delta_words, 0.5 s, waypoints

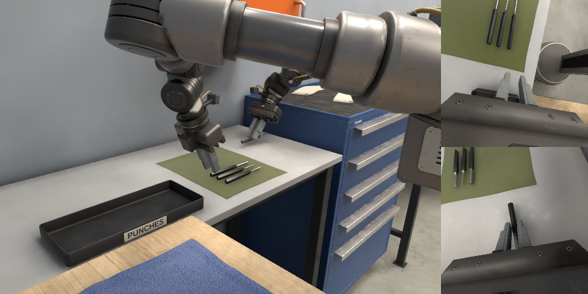R 123 384 1212, -43 78 -46, -73 0 68, 13. L -13 331 804, 29 91 29, 70 0 -72, 19. Base. Camera 1267, 1 33 94, 100 -3 0

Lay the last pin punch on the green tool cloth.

R left 85 up 17 near 172 cw 2 close 13 L near 1
